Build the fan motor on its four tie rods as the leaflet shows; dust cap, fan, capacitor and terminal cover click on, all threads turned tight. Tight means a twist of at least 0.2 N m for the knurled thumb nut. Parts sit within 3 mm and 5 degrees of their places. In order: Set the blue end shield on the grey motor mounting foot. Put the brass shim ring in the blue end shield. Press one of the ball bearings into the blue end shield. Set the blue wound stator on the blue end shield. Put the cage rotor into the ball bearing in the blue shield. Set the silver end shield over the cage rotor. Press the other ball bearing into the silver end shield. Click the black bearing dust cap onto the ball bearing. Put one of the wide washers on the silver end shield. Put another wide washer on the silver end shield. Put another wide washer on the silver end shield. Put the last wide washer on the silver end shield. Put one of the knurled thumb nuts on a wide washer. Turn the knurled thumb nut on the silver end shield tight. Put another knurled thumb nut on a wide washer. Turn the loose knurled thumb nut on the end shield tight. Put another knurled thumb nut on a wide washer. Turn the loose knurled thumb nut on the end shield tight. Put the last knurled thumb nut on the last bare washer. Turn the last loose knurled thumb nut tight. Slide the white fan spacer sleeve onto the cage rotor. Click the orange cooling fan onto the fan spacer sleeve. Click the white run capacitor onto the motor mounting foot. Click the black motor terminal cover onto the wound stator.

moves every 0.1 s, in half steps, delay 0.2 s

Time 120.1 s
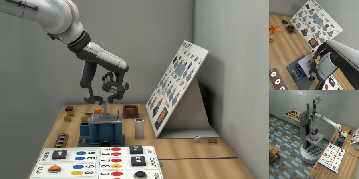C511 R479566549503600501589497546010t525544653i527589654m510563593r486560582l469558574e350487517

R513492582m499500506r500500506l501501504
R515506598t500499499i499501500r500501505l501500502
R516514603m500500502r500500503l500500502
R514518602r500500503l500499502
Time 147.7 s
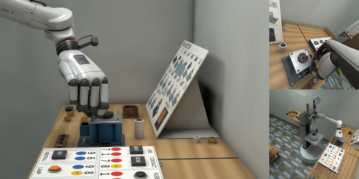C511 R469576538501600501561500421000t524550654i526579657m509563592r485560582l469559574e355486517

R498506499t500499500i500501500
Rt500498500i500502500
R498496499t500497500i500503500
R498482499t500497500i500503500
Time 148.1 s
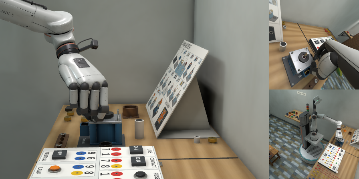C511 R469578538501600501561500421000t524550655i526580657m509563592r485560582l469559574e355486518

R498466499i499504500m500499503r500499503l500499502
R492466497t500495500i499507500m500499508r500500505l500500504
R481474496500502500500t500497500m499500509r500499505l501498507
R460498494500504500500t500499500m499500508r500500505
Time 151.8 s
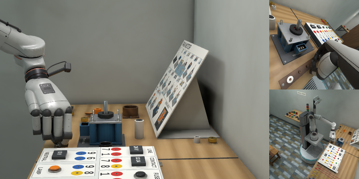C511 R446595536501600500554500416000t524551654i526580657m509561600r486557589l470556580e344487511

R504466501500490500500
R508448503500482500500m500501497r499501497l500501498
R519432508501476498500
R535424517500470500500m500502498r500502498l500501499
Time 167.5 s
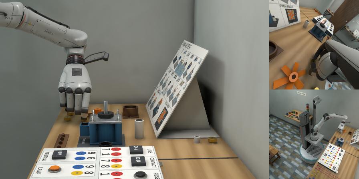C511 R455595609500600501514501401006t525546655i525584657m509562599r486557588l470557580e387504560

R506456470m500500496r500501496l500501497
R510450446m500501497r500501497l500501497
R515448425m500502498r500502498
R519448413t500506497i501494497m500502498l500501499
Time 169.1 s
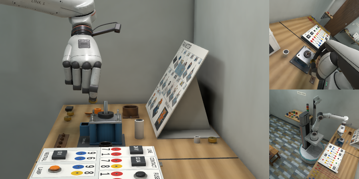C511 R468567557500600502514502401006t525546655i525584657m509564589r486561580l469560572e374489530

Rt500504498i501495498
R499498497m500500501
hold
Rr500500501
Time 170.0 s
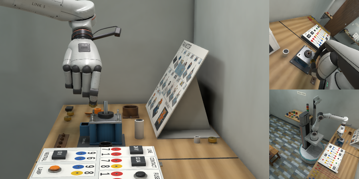C511 R468569557501600501514501401006t525546655i525584657m509564590r486561580l469560572e374489531

R499514497
R499512497
R499510497
R497506498
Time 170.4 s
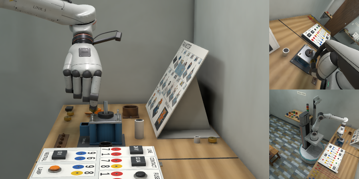C511 R468573557500600501513501401006t525546655i525584657m509564590r486561580l469560572e375490531

Rt500505498i501495497
R498502499t500506498i501494497r499500499
Rt500507498i501493497m500500499
Rt500505498i501494498r500500499
Rt500502499i500498499m499500500r501500500
R498500499t500499500i500501500m500500501
Rt500498500i500502500
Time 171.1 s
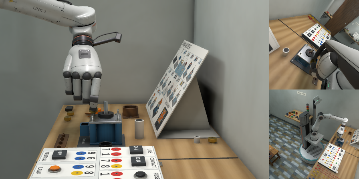C511 R468574557501600501513501401007t524546655i525584657m509564590r485561580l469560572e375490531

Rt500497500i500503500
Rt500497500i500503500
Rt500496500i499505500m500499505r500498503l500499502
R498498499500510500500t500499500m500499508r500495505l501497507
R496500499500520500500m500500508r499498508l500498505
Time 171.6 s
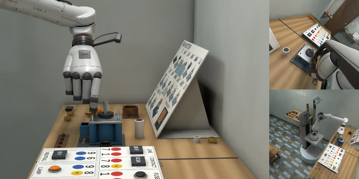C511 R468574557501600501513501401012t524543654i525588657m509564590r486560580l469559572e375490531

R498502499500530500500m499500508r499499506l501497505
R498502499500534500500m499499507l501498504
R500504500500536500500r500500503l501498504
R500504500500536500500i500500499r500500503l501500503
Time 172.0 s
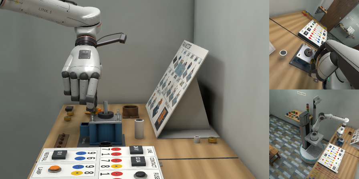C511 R468574557501600501496501400013t524542654i524591657m509563602r486557589l469556580e378491533

R498506499500536500500m500500501r500500503
R498504499500536500500r500500503l500501502
R498504499502536501500
R498504499502536501500
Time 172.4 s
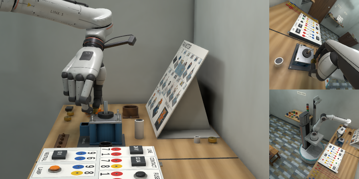C511 R468576557502600500469500405013t524542654i524592656m509561605r486557592l470555583e385494536

R499504497500536500500
R498504499500534500500
R498504499502530501500
R500502500502524501500t500502500i500497500
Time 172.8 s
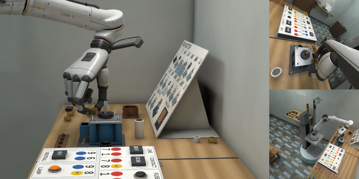C511 R468577557501600500447501415013t524542654i524592656m509561605r486557594l469556585e392497538

R504500505500514500500t500503499i500497499r500500499
R506498512t501511496i502489496m500500497r500501497l501500497
R494500523t500500499i500498500m500500501r500501500l501500500
R478498528t501506498i502489496m500500499r500500498l501500499
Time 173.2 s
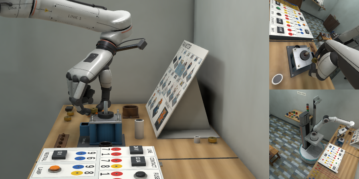C511 R469577558501600500433501426011t524544654i525590656m509561605r486557594l469556585e396499539

R467498509t501511496i503482492m500500496r500500496l501500496
R469498471m500500495l501501496
R504498445502500501500t499492504i498508504m500500503r500500503l500500503
R545498441t500488506m500500503r500500503l500499503
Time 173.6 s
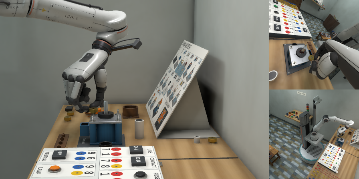C511 R465578562501600499432501426000t525553651i526580652m509561602r486557591l470556582e394498539

R563498468t506488505m500500503r500500503l500500503
R553502505t512498501m500501502r500500502l500500501
R498502545t506503499
R452498555t501503499
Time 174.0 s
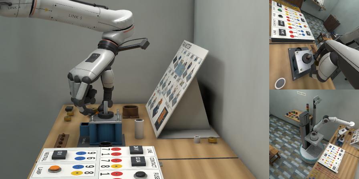C511 R472577555501600500433500426012t523541656i525588656m509561603r486557593l470556584e396499538

R437496524
R455498484t499502499i501493498
R505500447i500498500
R544498443
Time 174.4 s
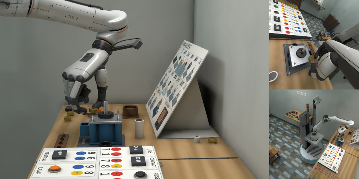C511 R465577562501600500432501426011t525544655i525590657m509562605r486557594l470555584e394498539

R558500472t505504499
R541502511t507510498
R494498547t502505499
R452498555t500501500
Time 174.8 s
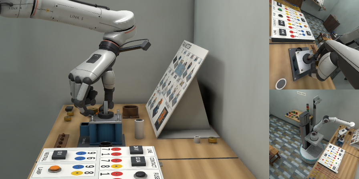C511 R472578554500600500432500426010t524544655i525588657m509562605r486557594l470555584e397499537

R436498526t499499500i500497499
R457498485i501494498
R503498446i500498499
R545498441i500499500
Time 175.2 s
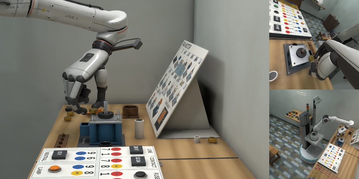C511 R465578562501600500432501426008t525546654i525589657m509562605r486557594l470555584e394498539

R558500472
R542502510t507510498
R494500547
R452498555t500501500
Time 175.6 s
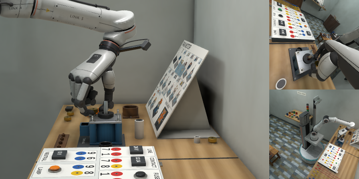C511 R472577555500600500432500426010t524544655i525588657m509562605r486557594l470555584e397499537

R435496528t499499500i500498499
R457498485i500494498
R505500447i500499499
R545498441
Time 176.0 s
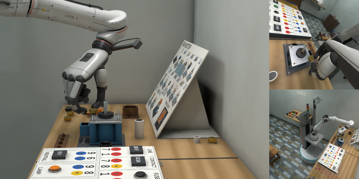C511 R465577562501600500433501426008t525546654i525589657m509562605r486557594l470555584e394498539

R559500471
R542502510t507510498
R491500548t502504499
R451498553t500501500
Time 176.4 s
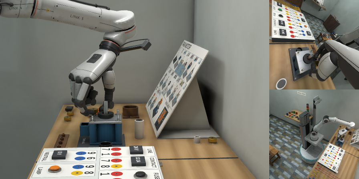C511 R472577554500600500432500426010t524544655i525588656m509562605r486557594l470555584e397499537

R436496526
R458498483i500494499
R505500447t500499500i500498500
R544498443
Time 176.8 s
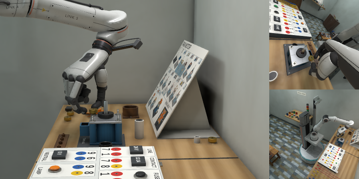C511 R465577562501600500433501426008t525546655i525589656m509562605r486557594l470555584e394498539

R558500472
R542502510t507510498
R494500547
R451498553t500501500
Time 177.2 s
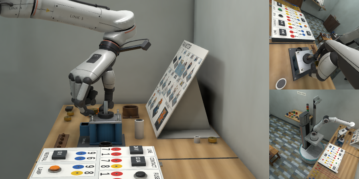C511 R472577555500600500433500426010t524544655i525588657m509562605r486557594l470555584e397499537

R436496526t499499500i500497499
R457498485i500494498
R505500447i500499500
R541498441
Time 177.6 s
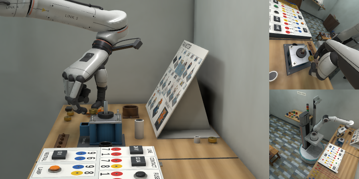C511 R464577561501600500433501426008t525546655i525588657m509562605r486557594l470555584e394498539

R547500464
R526502494t507510498
R508498510t503507498
Rt501501500
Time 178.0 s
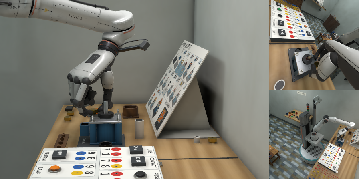C511 R471578554500600500433500426011t524543655i525588657m509562605r486557594l470555584e396499537

Rt499499500
hold
R500498500
R511498505
R514500515
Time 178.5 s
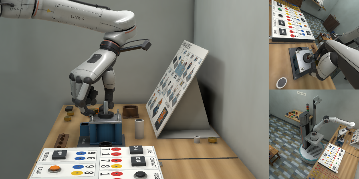C511 R471577555501600500432500426008t524545655i525588657m509562605r486557594l470555584e397500538

R483500535
R448498547
R436496526
R455500484i500494498
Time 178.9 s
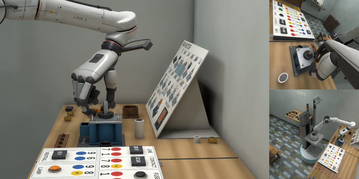C511 R471577559501600500433500426011t524545655i525594658m509562605r486557594l470555584e399501540

R503500446
R544498443502500501500i500499500
R558498472
R542502510t507509498
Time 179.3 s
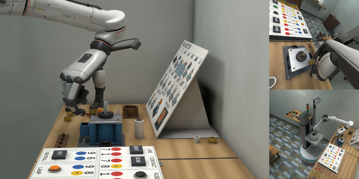C511 R466577557501600501433501426015t518539656i525588657m509562605r486557594l470555584e392497537

R494500547
R452498555t500501500
R435496528
R454500485t499499500i500494498
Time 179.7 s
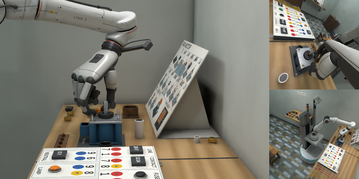C511 R472578558501600499433500426009t525546655i525590657m509562605r486557594l470555584e399501539

R505500447
R545498441
R558498472i500500499
R541500511t507510498i500500499
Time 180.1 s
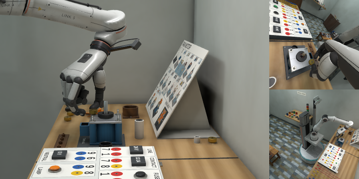C511 R466577556501600501433502426015t518539656i525588657m509562605r486557594l470555584e392497537

R493500549t502504499i500500501
R451500553t500501500i500500501
R436498526t499499500
R457498485i500494498
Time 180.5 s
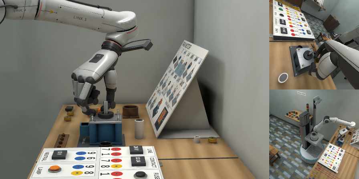C511 R472578558501600500433500426009t525546655i525591657m509562605r486557594l470555584e399501539

R502498448i500498499
R543498442
R559500471
R545502509t509510498
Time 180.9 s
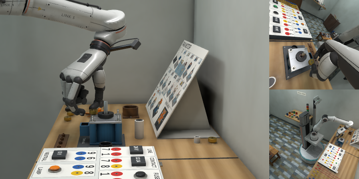C511 R465577557501600501433502426014t518539656i525588657m509562605r486557594l470555584e392497537

R494500547t503505499
R451498556t500501500
R435496528t499499500
R452498489
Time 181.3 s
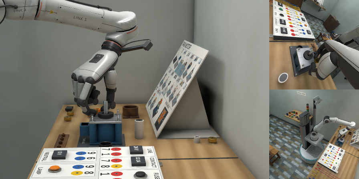C511 R471578558501600499433500426010t525546655i525593658m509562605r486557594l470555584e399501539

R505500447
R545498441
R558498472
R545500505t511508498
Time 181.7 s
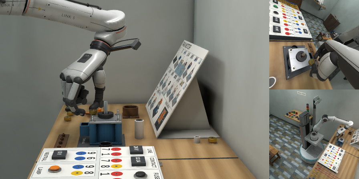C511 R465577557501600501433501426013t516541656i525588657m509562605r486557594l470555584e392497537

R494500544t504505499
R451498553t500501500
R436498529
R453498494
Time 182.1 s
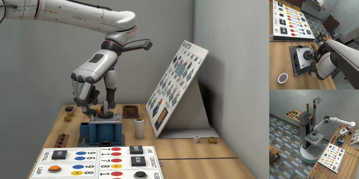C511 R471578558501600499433500426010t526546655i525592658m509562605r486557594l470555584e399501539

R486498471
R507498473
R513498482
R513498485
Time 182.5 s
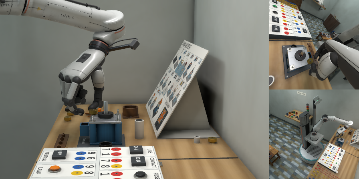C511 R463577558501600501433501426009t523545655i525588657m509562605r486557594l470555584e392497537

R511500484t505502499
R511500484t507503499
R510498485t510504499
Rt511506499
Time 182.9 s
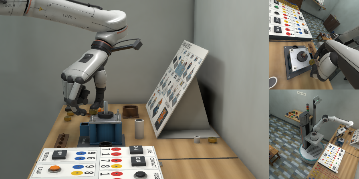C511 R465577557501600501433501426012t518542655i525588657m509562605r486557594l470555584e393497537

Rt513507498
Rt514508498
R507500486t515508497
R514500483t516509497
R521498480t517510497
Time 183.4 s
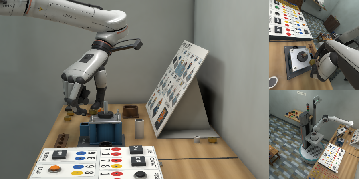C511 R465577557501600500434501425012t518541655i525588657m509562605r486557594l470555584e393497537

R527498475t517511496
R520498478t507514495
R512478494t504507497
R507460500t503502498i500504500
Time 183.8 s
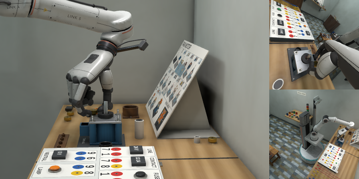C511 R469577554500600500433500426007t532547654i525588657m509562605r486557594l470555584e395498537

R500452507499496497500t502499499
R490460518500488500500t494493502
R478478538500476500500t491492502i499501500
R468492556500468500500t493494502
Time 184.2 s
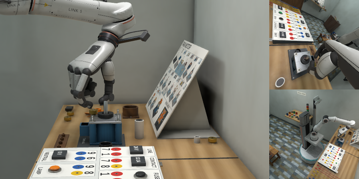C511 R470571555501600500434501425006t534550652i525591657m509562605r486557594l470555584e396498537

R462502566500464500500
R463506567500462500500
R463508567501462498500t499499500
R463510564501464498500
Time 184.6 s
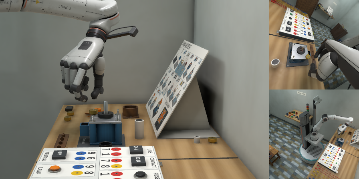C511 R464569568501600500455500411014t525542655i524592657m509562605r486557594l470555584e390497540

R462510566500464500500
R463512567500462500500
R464514565503462499500
R463516564503464499500
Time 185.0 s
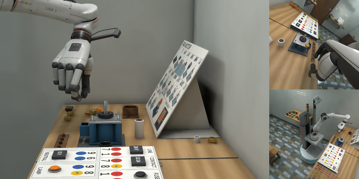C511 R456572583501600500482500402015t524541655i524592657m509562605r486557594l470555584e384495544

R464516563502464501500
R464520563502462501500
R465524561503462499500
R466528559503462499500
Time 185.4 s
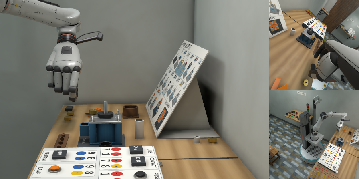C511 R449575595501600500506500400015t524541655i524592657m509562605r486557594l470555584e379495547

R470538554502464501500
R476546544502466501500
R485544526503474499500
R493534510503484499500
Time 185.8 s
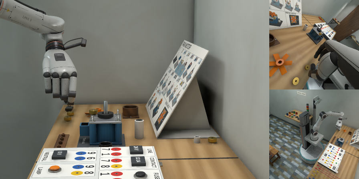C511 R441583610500600500537500407015t524541655i524592657m509562605r486557594l470555584e375495551

R500516500503494499500
R501504498
R499498497
hold
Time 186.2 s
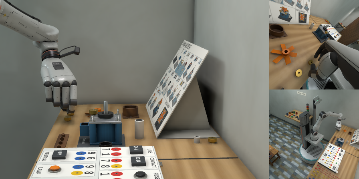C511 R440590612501600501547500412015t524541655i524592657m509562605r486557594l470555584e374495552

hold
R499510497
R499520497
R499524497
R501518498
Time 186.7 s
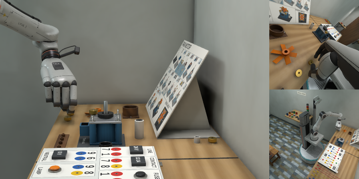C511 R440590612501600501546501411015t524541655i524592657m509562605r486557594l470555584e374495552

R501510498
hold
hold
Rt500503500i500497500
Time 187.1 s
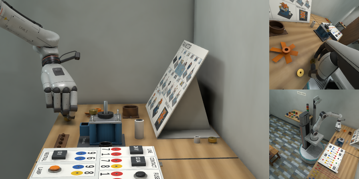C511 R440595612501600501546500411015t524541655i524592657m509562605r486557594l470555584e374496553

Rt500506500i501495500
Rt500505500i501495500
Ri501495500
Rt500502500i500495500
Rt500502500i500495500
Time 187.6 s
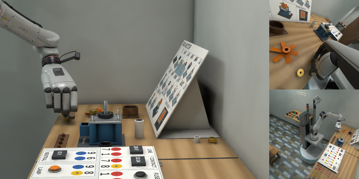C511 R440595612501600501546501411008t524546655i525588657m509562605r486557594l470555584e374496553

Rt500498500i500499500
Rt501502498i501497498m500500499r500500498l500500499
Rt501506497i501494496m500500495r500500496l501500496
Rt501510496i502490495r500500496l501501496
